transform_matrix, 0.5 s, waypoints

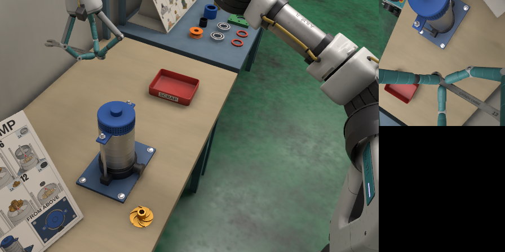R 709 -238 1015, -18 1 -98, 98 -3 -18, 11, tips 0 -10 167, 11 6 166, -11 6 166. Base. Camera 328 430 1573, 12 -69 -71, -95 -29 12
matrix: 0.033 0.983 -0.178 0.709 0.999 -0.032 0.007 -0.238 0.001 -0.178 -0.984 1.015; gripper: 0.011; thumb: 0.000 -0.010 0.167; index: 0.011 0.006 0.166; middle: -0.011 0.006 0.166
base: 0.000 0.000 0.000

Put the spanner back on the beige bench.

matrix: 0.762 0.636 -0.123 0.746 0.648 -0.749 0.141 -0.185 -0.002 -0.187 -0.982 1.016; gripper: 0.000; thumb: 0.000 -0.009 0.166; index: 0.002 0.003 0.161; middle: -0.003 0.004 0.162
